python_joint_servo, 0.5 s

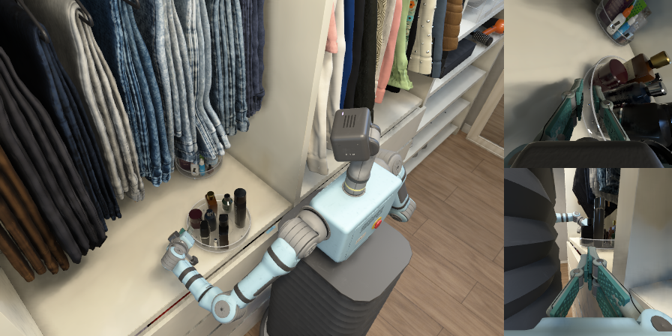R joints -24 22 96 124 -74 68, 243 -105 37, 30 95 12, 95 -30 0, 0. L joints 6 49 89 94 -61 -16, 454 317 52, 55 -61 -57, -28 -78 56, 16. Torso joints 402. Camera -326 766 1377, 48 -47 -74, -69 -72 2
right.servo_j([-0.414, 0.378, 1.671, 2.166, -1.288, 1.192])
right.gripper.move(0.000)
left.servo_j([0.103, 0.852, 1.547, 1.635, -1.060, -0.287])
left.gripper.move(0.016)
torso.move(0.402)

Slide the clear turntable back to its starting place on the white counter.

right.servo_j([-0.413, 0.373, 1.674, 2.159, -1.286, 1.197])
left.servo_j([0.224, 0.900, 1.226, 1.741, -1.111, -0.445])
left.gripper.move(0.000)
